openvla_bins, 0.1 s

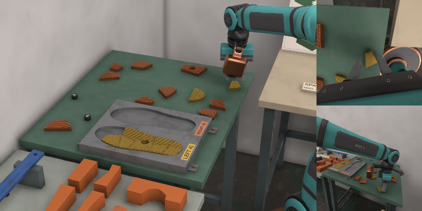R 272 -102 1872, 1 85 52, 100 4 -9, 45. Camera 930, -1 -85 -52

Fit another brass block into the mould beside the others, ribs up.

128 130 129 128 128 128 104
